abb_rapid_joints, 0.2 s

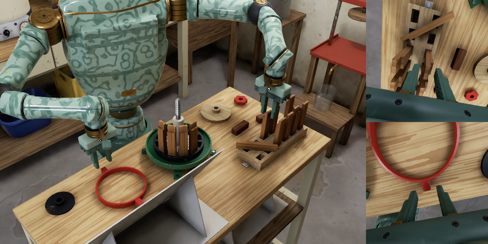R joints 73 41 -79 107 -145 110 8, 455 -181 58, 0 0 -100, 35 -94 0, 38. L joints 101 57 -98 83 124 -102 -11, 535 386 145, 0 0 -100, -94 -35 0, 30. Torso joints 316. Base. Camera 1391 -283 921, -73 30 -61, 39 92 -1
T_ROB_R: MoveAbsJ [73.3,41.5,-78.6,107.1,-144.7,109.8,7.9], vmax, fine, tool0;
T_ROB_R: g_MoveTo 37.7;
T_ROB_L: MoveAbsJ [100.8,56.6,-98.0,83.0,124.1,-102.2,-11.3], vmax, fine, tool0;
T_ROB_L: g_MoveTo 29.9;
Set_torso [315.5];
Set_base [0.0,0.0,0.0];

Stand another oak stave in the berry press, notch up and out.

T_ROB_L: MoveAbsJ [100.6,56.6,-98.0,83.1,123.9,-102.0,-11.5], vmax, fine, tool0;
T_ROB_L: g_MoveTo 0.0;
Set_base [-0.2,0.1,0.0];
